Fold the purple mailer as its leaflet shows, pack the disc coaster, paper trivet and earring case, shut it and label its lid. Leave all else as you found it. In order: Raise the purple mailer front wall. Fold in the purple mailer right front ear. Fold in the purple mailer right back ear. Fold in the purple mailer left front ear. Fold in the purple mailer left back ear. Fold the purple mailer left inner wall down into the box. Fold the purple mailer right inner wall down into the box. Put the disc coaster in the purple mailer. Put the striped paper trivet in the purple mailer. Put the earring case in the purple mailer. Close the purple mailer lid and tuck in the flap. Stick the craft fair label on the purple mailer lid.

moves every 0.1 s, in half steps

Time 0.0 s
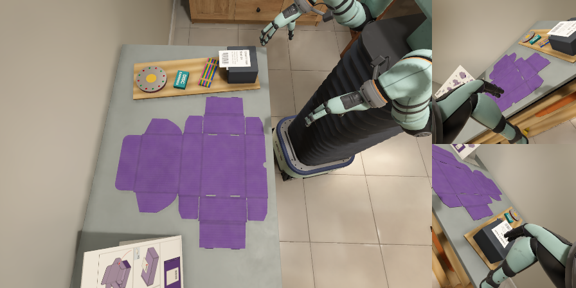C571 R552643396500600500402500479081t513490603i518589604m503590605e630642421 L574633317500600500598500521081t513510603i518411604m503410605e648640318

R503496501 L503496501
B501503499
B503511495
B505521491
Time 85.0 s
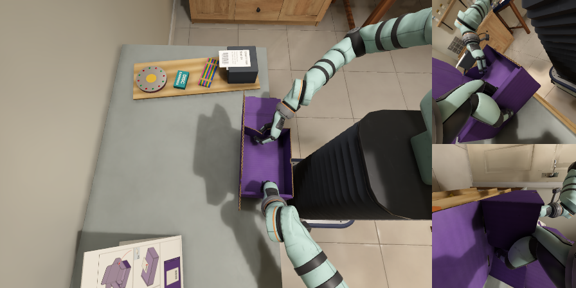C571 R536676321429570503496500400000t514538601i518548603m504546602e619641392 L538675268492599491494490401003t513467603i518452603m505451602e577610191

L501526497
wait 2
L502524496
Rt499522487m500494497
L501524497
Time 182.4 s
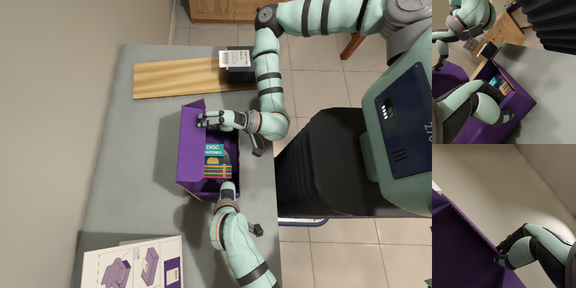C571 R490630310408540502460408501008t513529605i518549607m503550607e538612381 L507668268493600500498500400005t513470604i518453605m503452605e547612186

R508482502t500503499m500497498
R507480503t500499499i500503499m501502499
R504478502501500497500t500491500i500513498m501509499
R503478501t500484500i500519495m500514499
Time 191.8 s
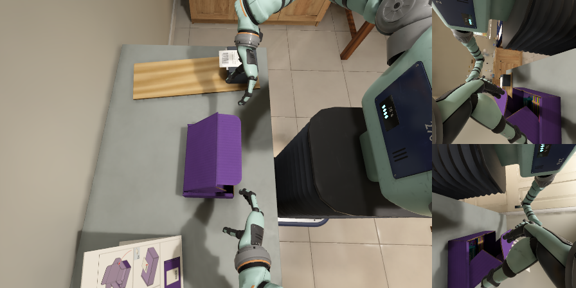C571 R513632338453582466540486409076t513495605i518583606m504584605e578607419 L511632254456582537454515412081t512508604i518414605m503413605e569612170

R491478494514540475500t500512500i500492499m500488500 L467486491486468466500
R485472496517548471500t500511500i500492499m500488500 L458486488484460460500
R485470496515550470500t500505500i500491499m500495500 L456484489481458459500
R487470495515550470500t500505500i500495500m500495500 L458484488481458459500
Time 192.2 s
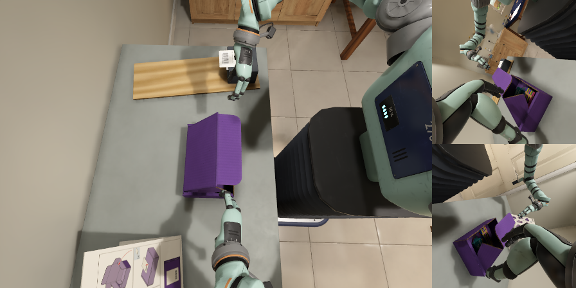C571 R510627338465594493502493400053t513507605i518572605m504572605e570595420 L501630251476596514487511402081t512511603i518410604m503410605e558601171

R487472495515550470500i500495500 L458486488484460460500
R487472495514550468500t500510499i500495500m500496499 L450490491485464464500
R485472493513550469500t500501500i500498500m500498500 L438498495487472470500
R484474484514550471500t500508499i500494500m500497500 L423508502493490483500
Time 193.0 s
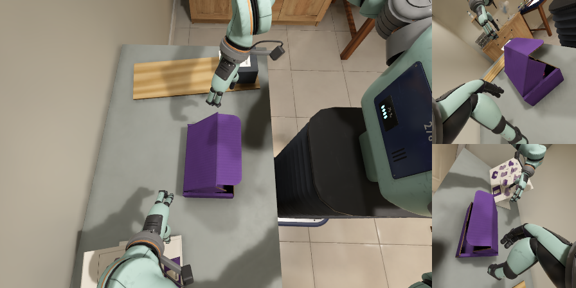C571 R505619324508599514431516430045t513511604i518568605m504568606e546579405 L469635253502600500503500400081t512511603i518410604m503410605e533596195

R495502406489560498500 L454528556499506506500
R494512404490560500500e438504414 L476528578499504506500
R491522406490560502500 L495528594
R489532410489560505500 L502530601
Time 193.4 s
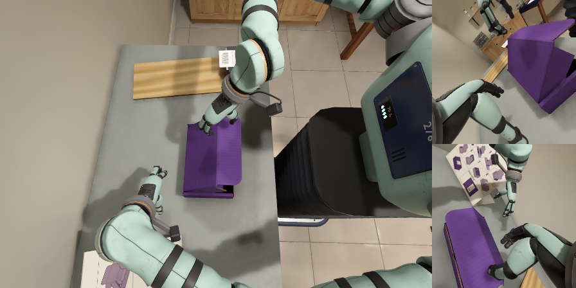C571 R502624303512599503406513467046t513510604i518569605m504568606e532578386 L464642270501600500501500400081t512511603i518410604m503410605e526599212

R487534419489556505500 L506530603
R495522450492534503500 L509534601
L512534594
R503498501498502501500 L511522561
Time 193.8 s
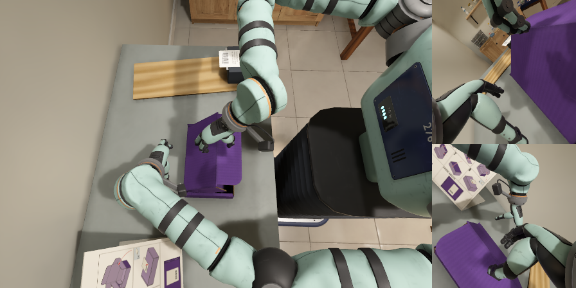C571 R500628294511599497401510487046t513510604i518569605m504568606e527579373 L465650291500600500501500400081t512511603i518410604m503410605e524602228

L508506521
hold
hold
hold
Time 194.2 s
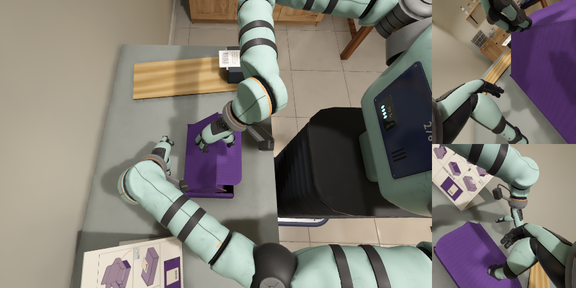C571 R500628294510599496401510487046t513510604i518569605m504568606e527579373 L465650292500600500501500400081t512511603i518410604m503410605e524602229

R503498501
hold
R504498502
hold
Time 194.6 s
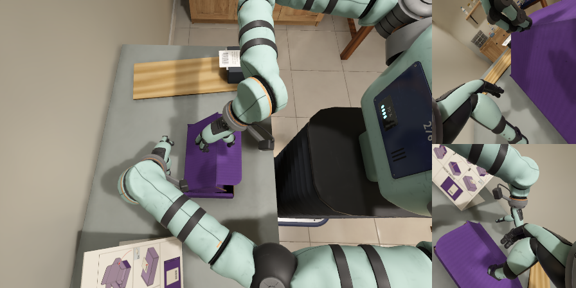C571 R500628294510599496401510487046t513510604i518569605m504568606e527579374 L465650292500600500501500400081t512511603i518410604m503410605e524602229

R503498501
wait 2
R516512501500500514500 L517534500
R527524501498500526500 L529570499
R525528497498500521500 L526570499
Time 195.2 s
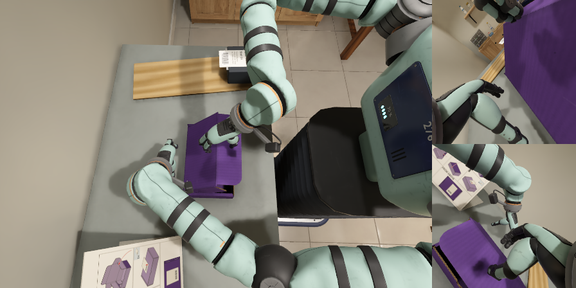C571 R503631295501600496401500487046t513510604i518569605m504568606e527581374 L468658292500600500501500400081t512511603i518410604m503410605e526607228

R513528498497500514500 L520552501
R504522499498500521500 L519532499e506514498
R503514501500500534500 L519514499
R503518501499500540500 L514502500
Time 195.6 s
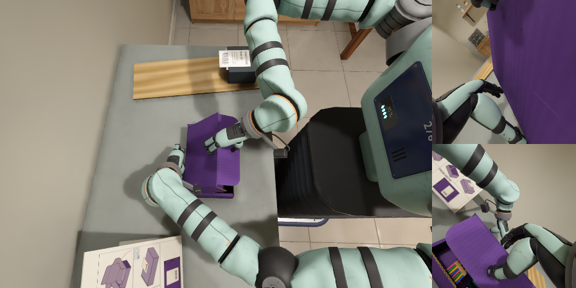C571 R504636294486599495402486487047t513509604i518569605m504568606e528587373 L471667291499600500501500400081t512511603i518410604m503410605e528612226

R504526499497498541500
R506532501497498534500
R506534501497500527500t500502500 Lt501500500
R506536501499500523500t500503500
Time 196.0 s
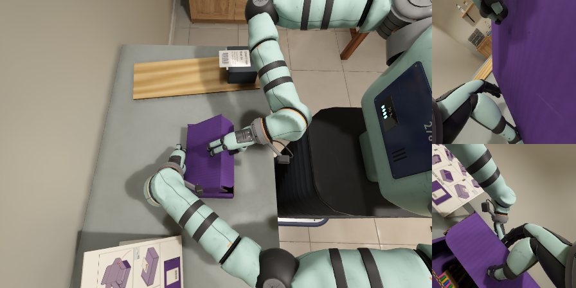C571 R503642294460592492409460487048t513508604i518569605m504568606e530598373 L472667292500600500501500400081t512511603i517410604m503410605e528612226

R507536500499500520500 Li501501500
R508534502500498517500e507528493 Lt501500500
R508532502499498516500e505522494 Li502500500
R507526500498500511500t501503501e507522493
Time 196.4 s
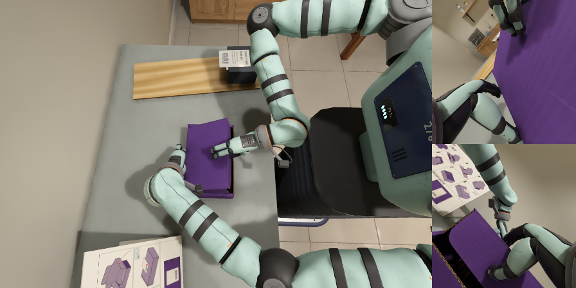C571 R505650294447584491417446487047t513509604i518569605m504568606e532606371 L472667292500600500501500400081t512510603i517412604m503410605e528612226

R507518500500500507500
R507514500 Li502499500
R506514501500500500500t500503500
R506512501501500497500
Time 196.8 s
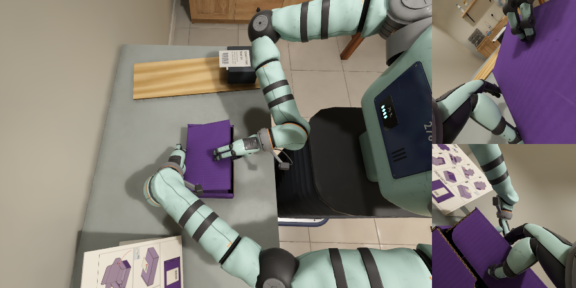C571 R506653294444583491418444487047t513510605i517569605m504569606e533609371 L472667292500600500501500400081t513510603i518411604m503410605e528612226

R506512501503500493500t500502499i500499500
R510510500504500488500t500506499i500495500m500497499 Li501500500
R516508501503498483500
R518508502504498481500t500507500i500494500m500496499e494486502
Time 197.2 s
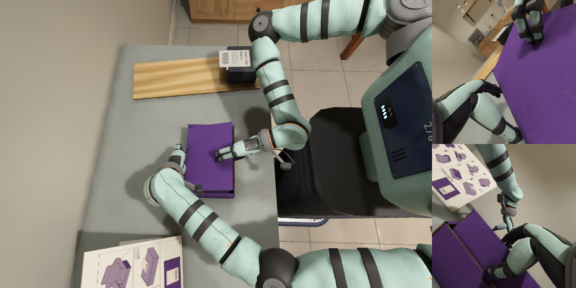C571 R509656294451587491414451485045t513512604i518569605m504569605e533609371 L472667292500600500501500400081t513510603i519411604m503410605e528612226

R518508502505498482500i500494500m500496500e494486499
R519510499504498485500t500504500m500496500e497494499 Li499500500
R519512499503500486500t500504500i500495500m500496500e499498498
R517514500501500487500t499495500i500502500m500502500
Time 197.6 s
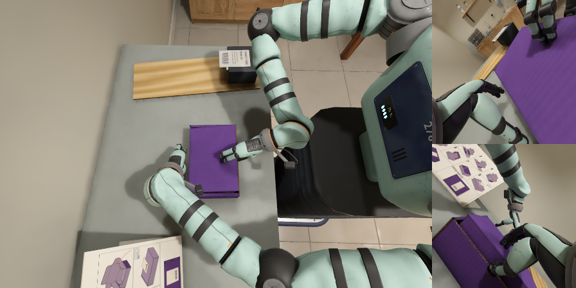C571 R513659294462592493409462484037t513516604i518565605m504566605e533608371 L472667292500600500501500400081t513510603i518411604m503410605e528612226

R514512500502500489500t499493500i500505500m500504500
R510512500502500492500i500505500
R507512500501500494500t500497500i500504500
R504512499i500501500
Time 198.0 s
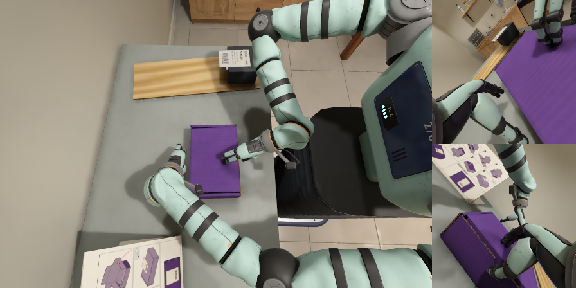C571 R515662294468595494407468483048t512510604i518570605m504571605e533609371 L473667292500600500501500400081t513510603i518411604m503410605e528612226

R502510499501500497500i500499500
R502506499
R503504501m500498501
hold
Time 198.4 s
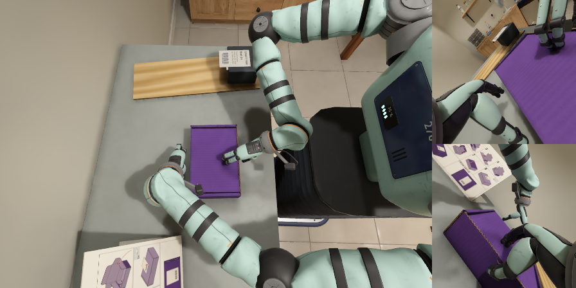C571 R515664294469595494407469483048t513510604i518569605m503571605e533610370 L472667292500600500501500400081t513510603i518411604m503410605e528612226

Rm500497501
Rm500496500
hold
R500498500m500495500 L498496501
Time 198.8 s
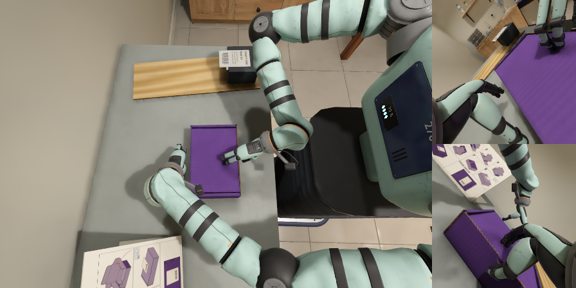C571 R515664294469595494407468483048t513510604i518569605m503571605e533610370 L472667292500600500501500400081t513510603i518411604m503410605e528612226

R498478504m500495500 L487488499
R494456509m500495500e489468512 L478476500
R491444511m500499500 L484454501
R490444517501500497500t500503500i500497500m500499500 L494432499500500500500
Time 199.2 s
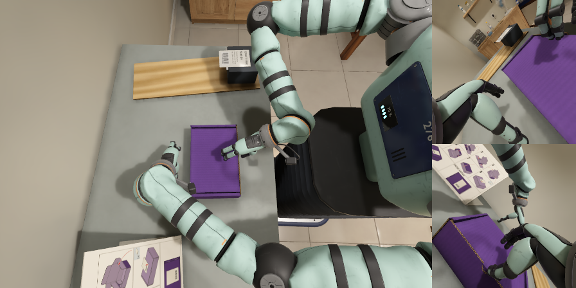C571 R513655296470595494406469483045t513510604i517569605m503566605e532605373 L468660292500600500501500400081t513510603i518411604m503410605e526608229

R491454547502502492500t500505500m500498500 L502420499
R492462576503504486500t501514498i500491499m500495499e511436575 L505424494t500493501i500503501m500503500
R494466589503504483500t500503500i500498500m500499500e521426583 L523446467500502500500t500487501i500508501m500509500
R492466591504504481500t500498500i500501500m500501500 L542470434t499484501i500512501m500513500
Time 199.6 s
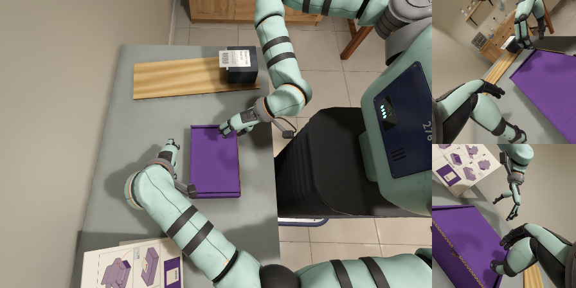C571 R512648311478598496404478485031t513519604i517562605m503563605e535592388 L470647289499600500500500400077t513504604i518415605m503414605e525603220

R491466589504504481500 L551480419499504498500t499487500i500512500m500512500
R491468589505506482500 L551482416501504497500t500489500i500510499m500512500
R492468591505506482500m500501500 L551482419502504499500i500510500m500511500e535490417
R493470592504504481500 L547484424t500492500i500503500m500503500e536488426
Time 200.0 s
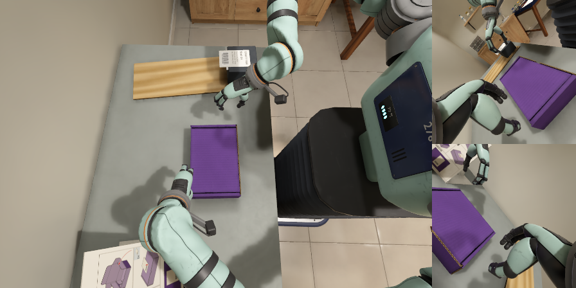C571 R510640333494600499401494488039t513514604i517566605m503565605e547577406 L482643269498600500498500400045t513489604i518431605m503431605e533602199

R491476592504504481500 L531490454t501480497i500510499m500505499
R490484595504506481500 L511496485t500499500i500502500m500501500
R490490595502506479500 L502498499t500505500m500502500
R489498596502504479500 L501498502499502498500
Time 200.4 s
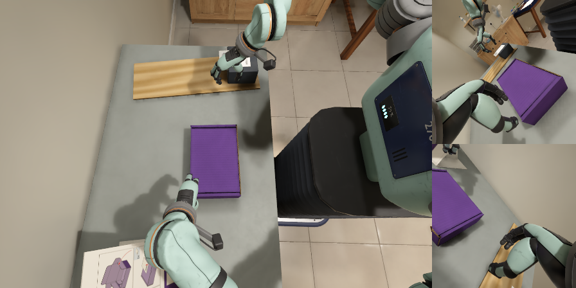C571 R508638354510599500401510492040t513513604i517566605m503566605e562568416 L484642265499600500497500400039t513485604i518434605m503433605e536602193

R490502595502504479500
R493504595502504479500
R493504595502504479500
R492504593502504479500
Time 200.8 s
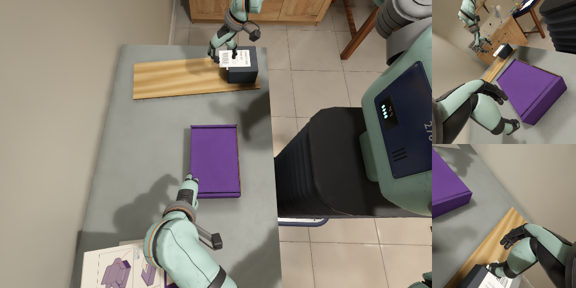C571 R507639373524597500403524494040t513513604i517566605m503566605e572564420 L484642265500600500497500400042t513487604i518433605m503433605e536601194

R492504593502504479500 L502498499
R493504588504504481500
R496502554504502488500e496496498
hold
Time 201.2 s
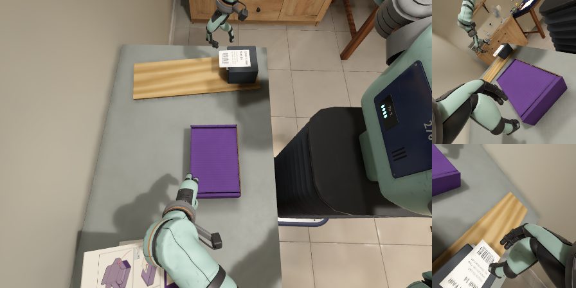C571 R506640391537593500407537497040t513513604i517566605m503566605e574564421 L484642265500600500497500400042t513487604i518433605m503433605e536601194

hold
hold
hold
hold
L502498499
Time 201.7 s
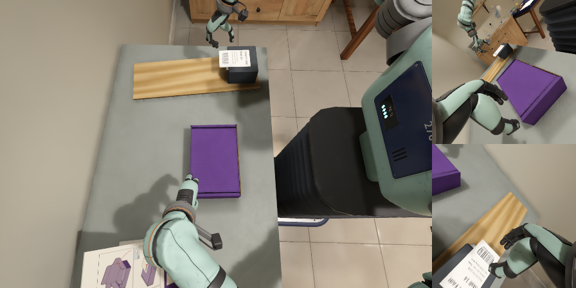C571 R506640391537593501407537497040t513513604i517566605m503566605e574563421 L484642265500600500497500400042t513487604i518433605m503433605e536601194

R501496497
R501496497
hold
hold
R503520501
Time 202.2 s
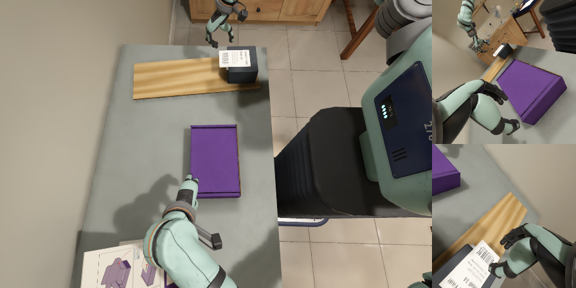C571 R505640391537593501407537497040t513513604i517566605m503566605e573563421 L484642265500600500497500400042t513487604i518433605m503433605e536601194

R501544502500502500500
R499550503
R499548503
R501540502
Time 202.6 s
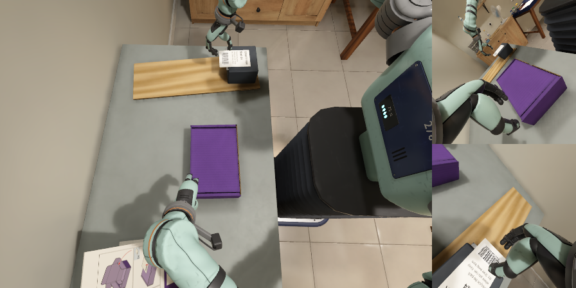C571 R505650391538593501407538498040t513513604i517566605m503566605e570568420 L484642265500600500497500400042t513487604i518433605m503433605e536601194

R503532498
R506530498 L502496496
R506526498
R507512500
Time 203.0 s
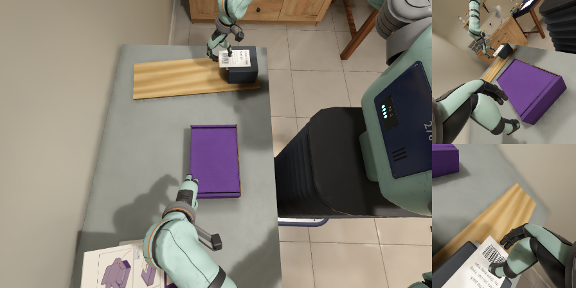C571 R506658392538593501407538498040t513513604i517566605m503566605e569572420 L484642264500600500497500400042t513487604i518433605m503433605e536601194

R510496500
R512486499
R513480498
R513480498
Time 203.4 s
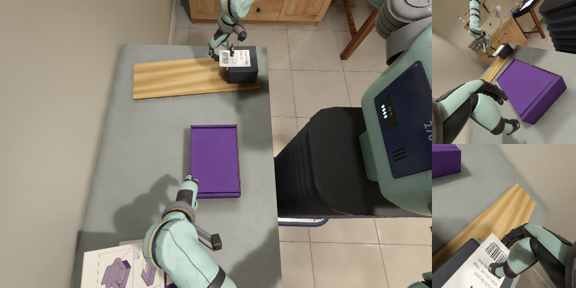C571 R507658392537593501407537498040t513513604i517566605m503566605e571570421 L484642265500600500497500400042t513487604i518433605m503433605e536601194

R513482498t500503500i500497500m500497500
R513486498t500505500i500495500m500495500
R513488501m500495500
R507492500t500504500i500495500m500495500
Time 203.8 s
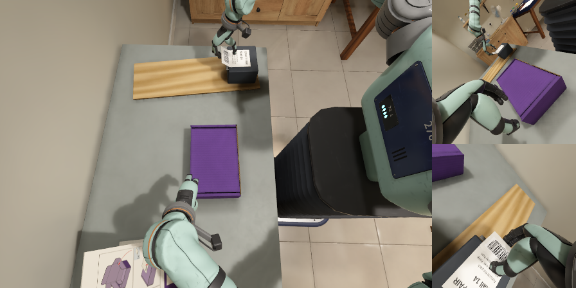C571 R510655392537593501407537498032t513517604i517562605m503561605e573568422 L484642264500600500497500400042t513487604i518433605m503433605e536601194

Rt500504500i500495500m500495500
R499496498499500503500i500495500m500495500
Rt500503500i500495500m500495500
Rt500504500i500495500m500495500
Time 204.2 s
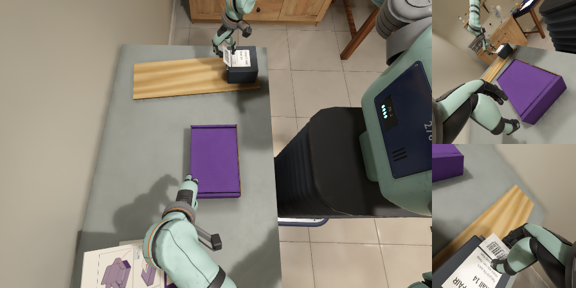C571 R510654392536593501407536498022t513521604i517556605m503556605e574568422 L484642264500600500497500400042t513487604i518433605m503433605e536601194

R499496498i500495500m500495500
R499496498501500502500t500504500i500495500m500495500
Rt500504500i500495500m500495500
R501496497499500503500t500504500i500495500m500495500
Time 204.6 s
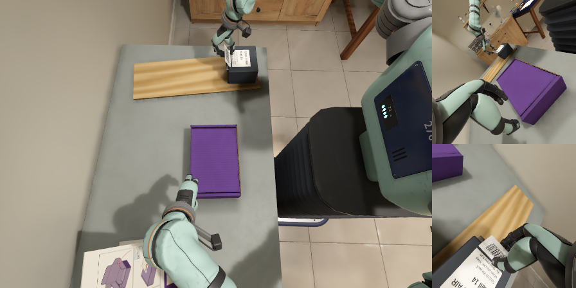C571 R510654392536593501407536498013t513524604i517550605m503550605e574568422 L484642264500600500497500400042t513487604i518433605m503433605e536601194

R499496498t500504500i500495500m500495500
Rt500504500i500494500m500495500
R500496500t499504500i500495500m500495500
Rt499504500
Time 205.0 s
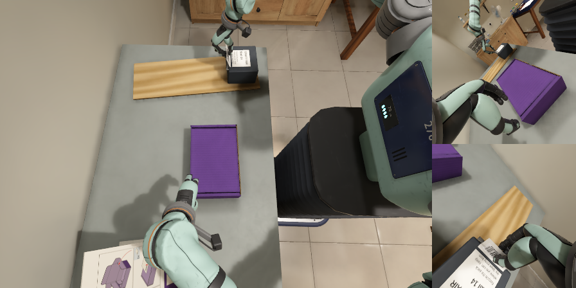C571 R509654392535594501406535498002t513530604i518544606m503544606e574568422 L484642264500600500497500400042t513487604i518433605m503433605e536601194

Rt500505500
Rt500503500
Rt501505498i500495498m500497498
Rt501511495i499490496m500495497
